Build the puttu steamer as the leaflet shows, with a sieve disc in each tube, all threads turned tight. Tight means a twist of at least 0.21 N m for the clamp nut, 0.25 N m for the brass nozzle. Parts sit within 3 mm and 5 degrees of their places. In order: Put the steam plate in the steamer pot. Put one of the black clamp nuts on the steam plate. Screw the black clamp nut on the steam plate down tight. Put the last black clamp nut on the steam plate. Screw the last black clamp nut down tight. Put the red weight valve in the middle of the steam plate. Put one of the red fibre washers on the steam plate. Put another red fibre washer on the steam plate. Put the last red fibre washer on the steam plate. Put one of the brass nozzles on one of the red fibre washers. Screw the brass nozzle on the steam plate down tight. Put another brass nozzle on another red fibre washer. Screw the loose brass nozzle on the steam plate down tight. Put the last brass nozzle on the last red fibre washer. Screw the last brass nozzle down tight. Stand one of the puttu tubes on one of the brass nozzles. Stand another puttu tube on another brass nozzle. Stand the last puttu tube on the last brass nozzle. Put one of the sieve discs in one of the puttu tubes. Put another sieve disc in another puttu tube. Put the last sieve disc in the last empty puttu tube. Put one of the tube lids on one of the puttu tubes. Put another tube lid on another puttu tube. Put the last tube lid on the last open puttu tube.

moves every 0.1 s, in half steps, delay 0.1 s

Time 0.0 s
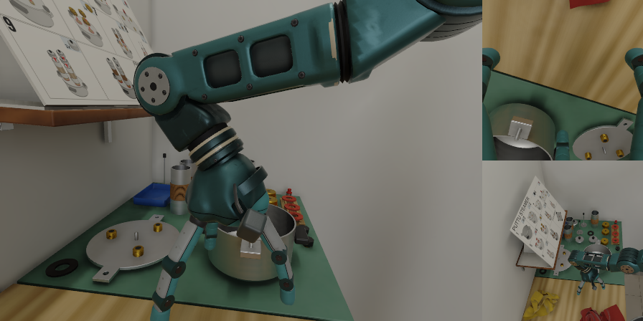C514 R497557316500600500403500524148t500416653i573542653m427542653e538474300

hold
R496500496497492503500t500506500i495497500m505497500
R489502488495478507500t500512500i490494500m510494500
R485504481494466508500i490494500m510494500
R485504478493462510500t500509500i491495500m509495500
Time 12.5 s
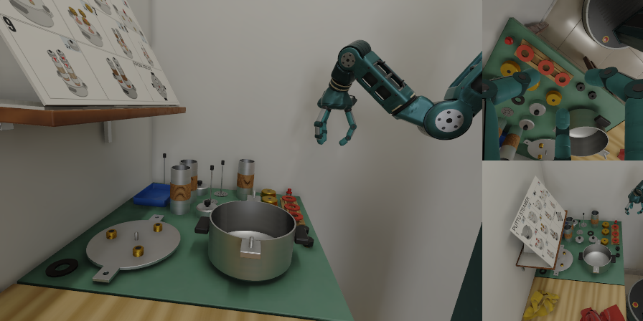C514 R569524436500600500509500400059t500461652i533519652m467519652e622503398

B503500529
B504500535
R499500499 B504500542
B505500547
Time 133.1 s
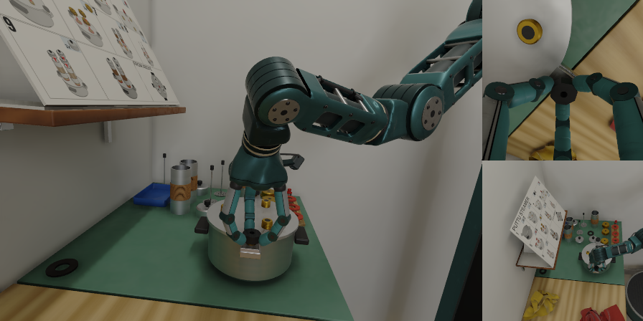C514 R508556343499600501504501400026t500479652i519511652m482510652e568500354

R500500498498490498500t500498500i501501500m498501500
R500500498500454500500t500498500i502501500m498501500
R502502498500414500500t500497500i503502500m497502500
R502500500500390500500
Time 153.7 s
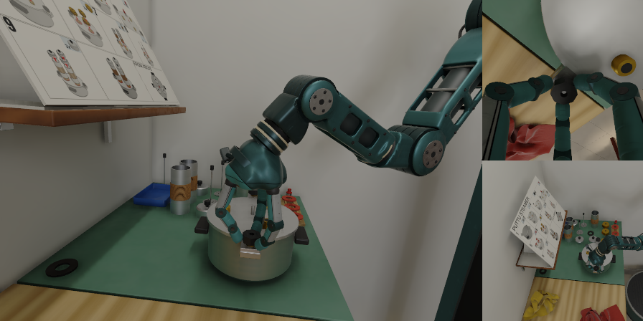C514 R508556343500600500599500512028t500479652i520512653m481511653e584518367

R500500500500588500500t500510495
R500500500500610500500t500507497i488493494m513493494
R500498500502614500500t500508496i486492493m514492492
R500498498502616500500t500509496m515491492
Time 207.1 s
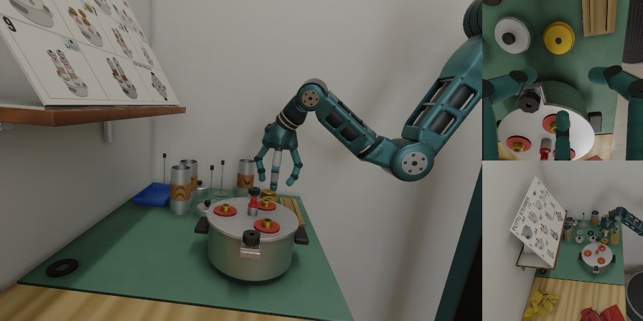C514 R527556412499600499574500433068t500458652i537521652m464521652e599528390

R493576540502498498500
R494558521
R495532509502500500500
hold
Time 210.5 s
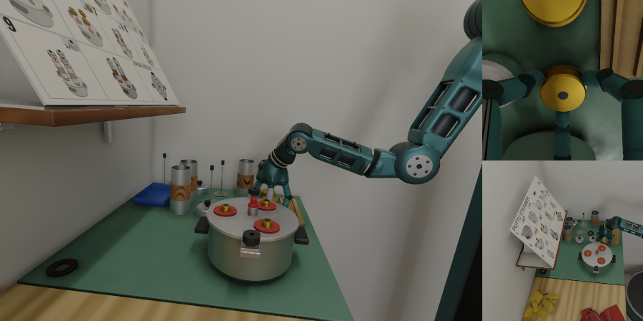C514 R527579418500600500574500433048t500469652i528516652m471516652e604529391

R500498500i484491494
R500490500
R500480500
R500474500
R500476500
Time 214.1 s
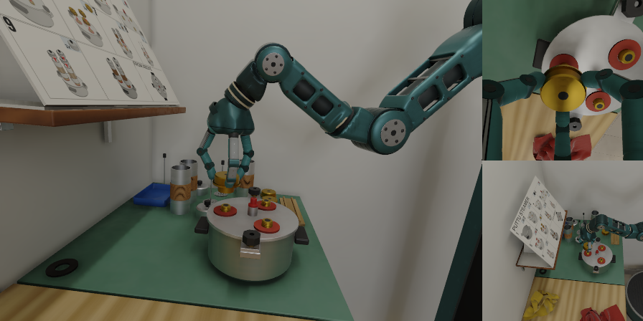C514 R495540374499600502595502469048t500469652i528516652m472516652e572511376

hold
hold
R500516500
R500534500498500498500
R502540502
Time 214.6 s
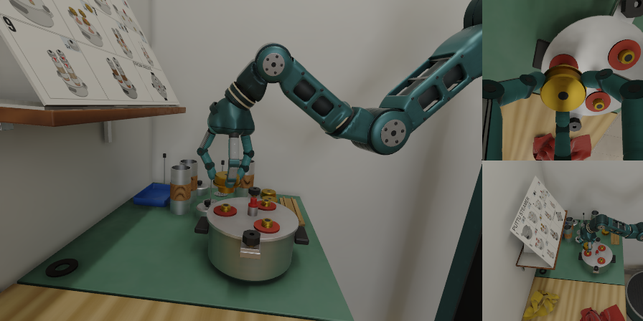C514 R495543374499600502595502469048t500469652i528516652m472516652e573512377

R502532502
R502526500
R500520498500500500500
R500512500
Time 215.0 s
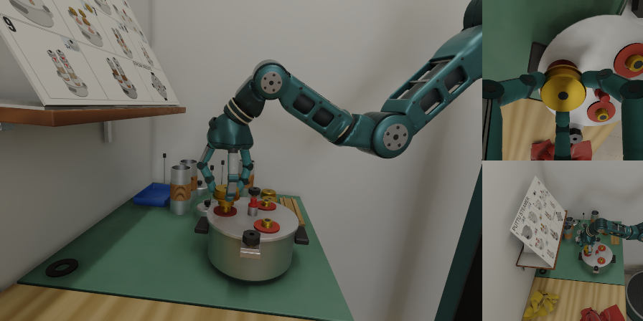C514 R495549374500600501595501469048t500469652i528516652m472516652e575513377

hold
hold
R500502502500514500500t500512496m515491495
R500502500500530500500t500511496i486492495m514491495
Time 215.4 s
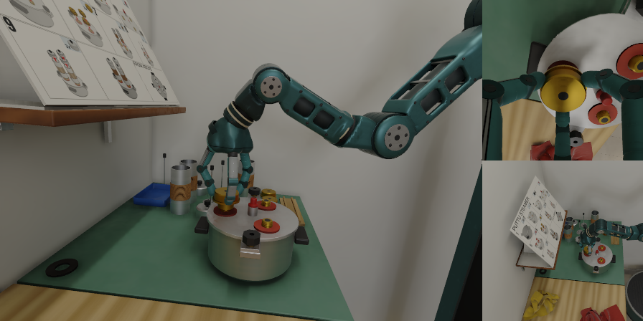C514 R495550374500600500595501469048t500469652i528516652m472516652e574513377

R500502500500538500500i487493495m513492495
R500502500500538500500t500510497
R500502502500538500500i488493496m512492496
R500502500502538498500
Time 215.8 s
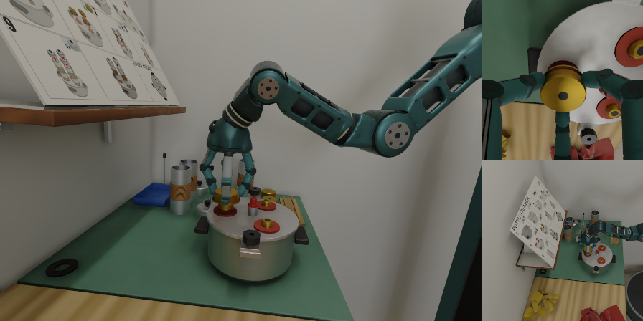C514 R495550374499600500584501446048t500469652i528516652m472516652e573511375

R500502500502538498500m512492496
R500502500500538500500t500510497
R500502502500538500500m512493496
R500502500500538500500
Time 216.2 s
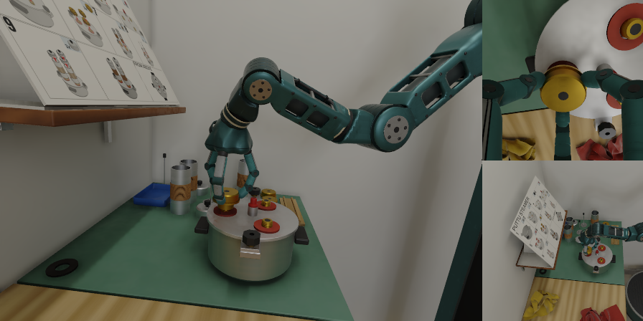C514 R496550374500600500566500425048t500469652i528516652m471516652e570508373

R500502500500538500500
R500502500500536500500
R500502500500536498500
R500502500500538498500
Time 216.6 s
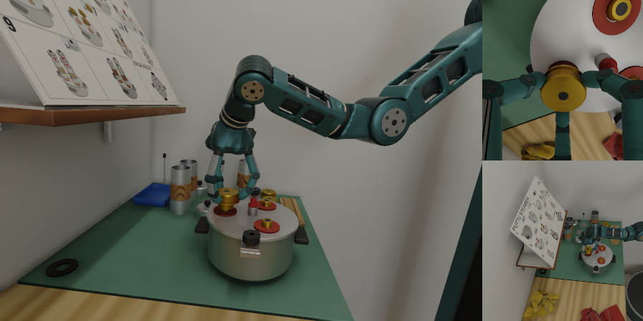C514 R496550374500600500545500410048t500469652i528516652m471516652e566504371

R500502500500538500500
R500502500502536500500
R500502500500536500500
R500502500500538500500
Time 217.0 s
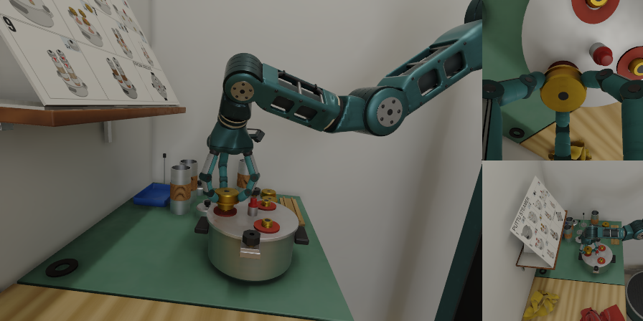C514 R496550374500600501519501402048t500469652i528516652m471516652e563499370

R500502500500538500500
R500502500500538498500
R500502500500538498500
R500502500500534500500
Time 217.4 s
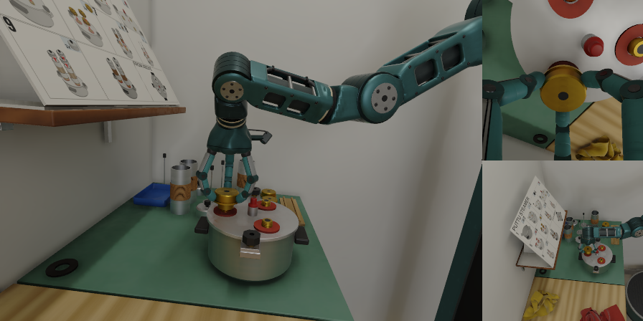C514 R496550374500600500492500400048t500469652i528516652m471516652e558493370

R500502500500522500500
hold
hold
hold
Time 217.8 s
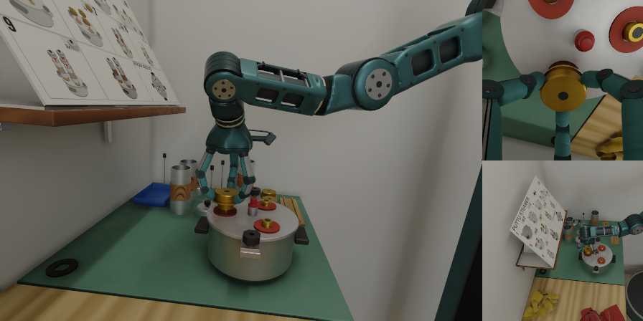C514 R496550374500600500479501402048t500469652i528516652m472516652e556490370

R498500500t500505498i494497498m506496498
R496498501498500500500t500501500i499500500m501500500
Rt500499500i501500500m499500500
R498498500500492500500t500498500i501501500m498501500
R498500498500456500500t500498500i501501500m498501500
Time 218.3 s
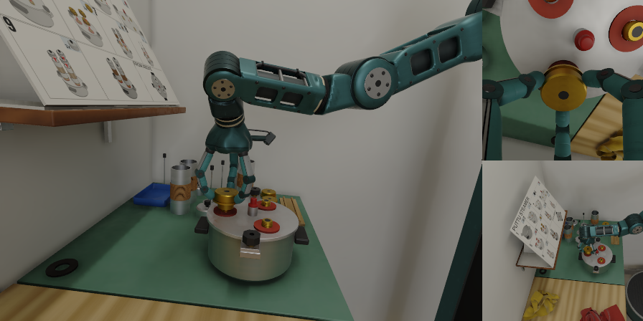C514 R495550374500600500479500402051t500467652i530518652m471517652e556490370

R498500498500416500500t500497500i502501500m497502500
R500502500500394500500t500497500i502501500m498501500
R502500502500390502500t500498500
R502500502500392502500
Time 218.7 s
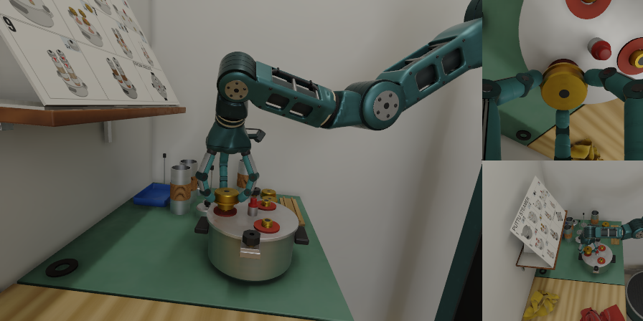C514 R495550374501600500536500407057t500464652i533519652m468518652e566504372

R502500502500392500500t500503500i498499500m502499500
R500500502500392500500t500505500i496498500m504498500
R500500502500398500500
R500500502500434502500t500504500i496498500m504498500
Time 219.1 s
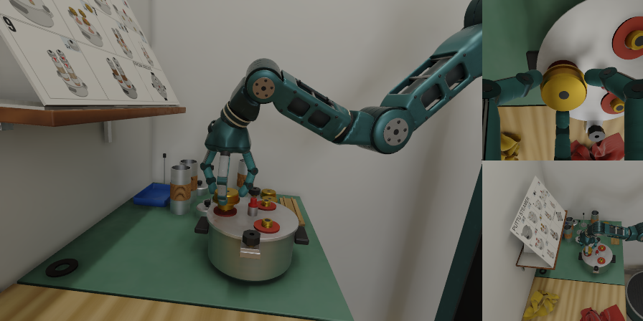C514 R495550374501600500591500458053t500467652i531518652m470517652e574512377

R500502502498472502500t500501500i498499500m501499500
Rt500505498i494496498m507496498
R500502500500508498500t500508497i489494496m511493496
R500502500500544498500t500509497i488493496m513492495
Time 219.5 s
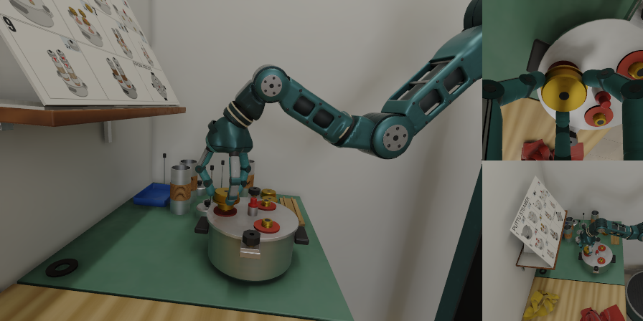C514 R495550374499600500598501478050t500468652i530517653m470517652e575513378

R500500500500582500500
R500500500500604500500
R500500500502610500500
R500500498502610500500
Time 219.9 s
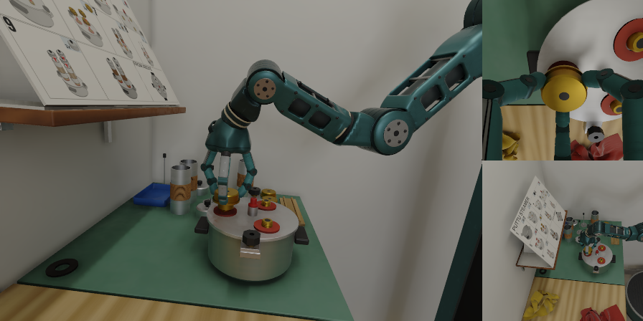C514 R495550375500600499570499428048t500470652i529517652m471517652e569508373

R500500498500610500500
R498500498500610500500
R498498498500604498500t500506498i491495497m509495497
R498498498502568498500t500502499i497498499m503498499
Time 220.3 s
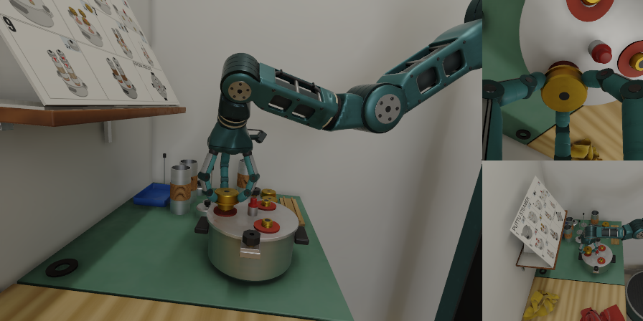C514 R495550375500600500509500400048t500469652i529517652m472516652e562498370

R498498498500528500500t500499500i501500500m499500500
Rt500499500m499501500
R498500498498490500500t500499500i501501500m498501500
R498500498500454500500t500498500i502501500m497502500
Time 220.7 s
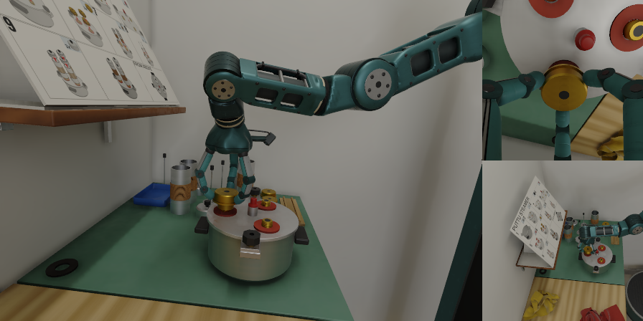C514 R495550375500600500479500402052t500467652i531518652m471517652e557490370

R500500498500416500500t500497500i502501500
R502502500500396498500i502501500
R502500500500390500500t500497500
R502500502500390500500i501500500
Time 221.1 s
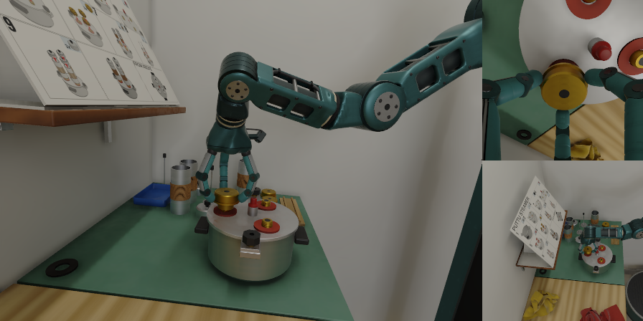C514 R495550374501600500536500407057t500464652i533519652m468519652e566504371

R502500502500390500500t500502500i498499500m501499500
R500500502500392500500t500504500i496498500m503498500
R500500502498400502500
R498502502498434502500t500504500i496498500m503498500
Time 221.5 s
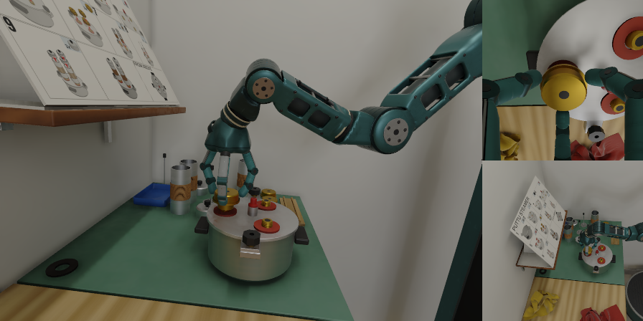C514 R495550374501600500591500458054t500466652i531518652m469518652e574512377

R500502502500472500500t500503500i501500500m503498500
Rt500501500i497499500m502499500
R500500500500508500500t500504499i493496498m507496498
R500502500500544500500t500508497i488493496m511493496
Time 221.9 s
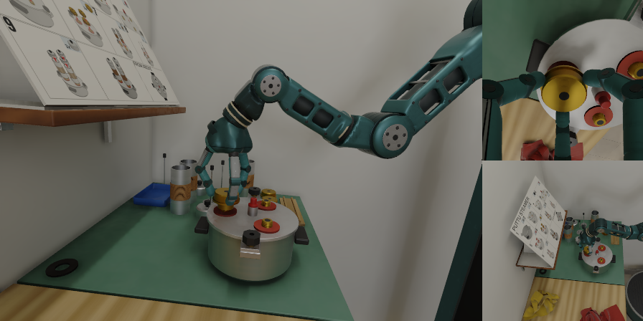C514 R495550374500600500597500478051t500468652i530518653m470517652e574513378

R500500500500584500500t500509497i488493496m512493496
R500500500500606500500
R500500500500610500500
R500500498502610500500
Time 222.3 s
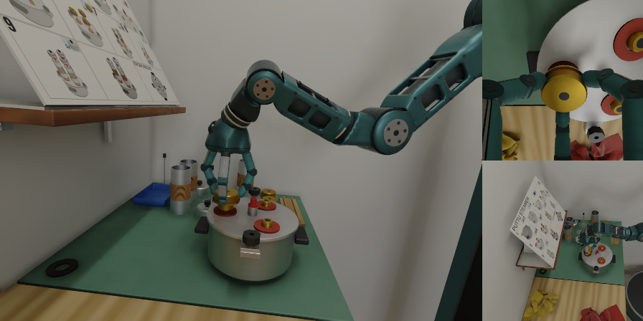C514 R495550375500600499576499435048t500469652i529517652m471517652e571510374

R500500498502610500500
R498500498500610500500
R498498498500602500500
R498498498502566498500
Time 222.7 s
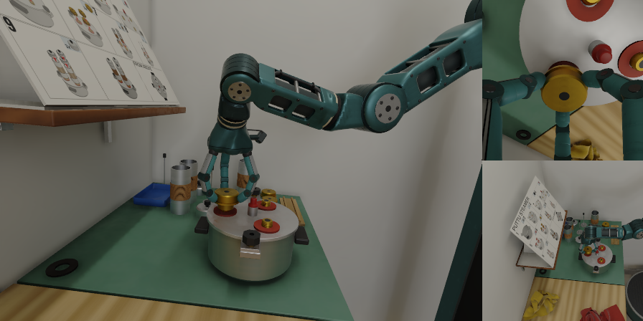C514 R495550375499600500499500400048t500469652i529517652m472516652e559494370

R498498498502526498500
hold
R498498498498500500500
hold
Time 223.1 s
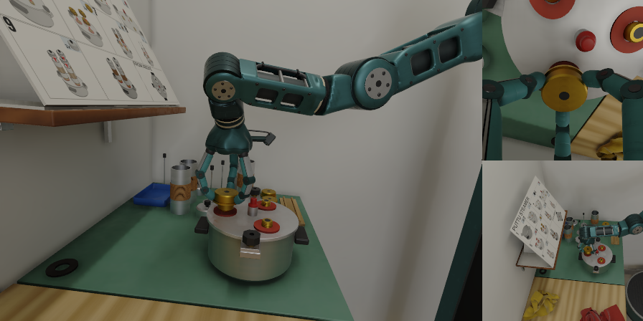C514 R496550375500600501479501402048t500469652i529517652m472516652e556490370

hold
Rt500506498i491495497m508495497
R498498498500500500500t500502499i497498499m503498499
Rt500499500i501500500m499500500
R498498498498492500500t500499500i501501500m499501500
R498500498498456500500t500498500i501501500m498501500
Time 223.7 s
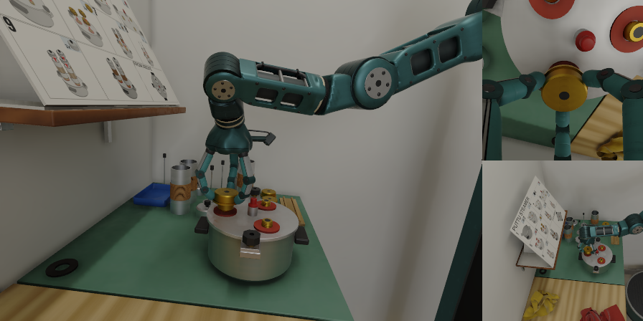C514 R495550375500600500479500402051t500468652i530518652m471517652e556490370

R500502498500416500500t500498500i502501500m498501500
R502502500500394500500t500497500i502501500m498501500
R502500500500390500500
R502500502500390500500t500497500m498501500
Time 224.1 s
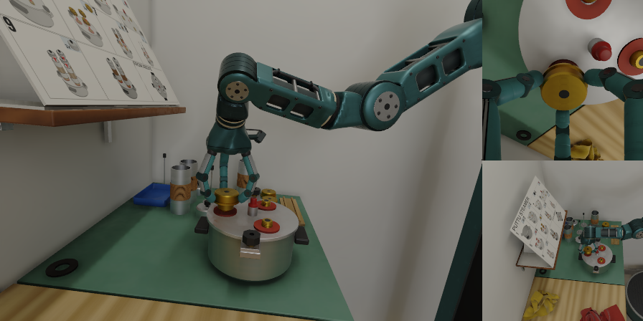C514 R495550374500600500536500407056t500465652i533519652m469518652e566504372

R500500502500390500500t500502500i498499500m502499500
R500500502500392502500t500504500i496498500m503498500
R500500502500400502500
R500502502500434502500t500504500i496498500m503498500
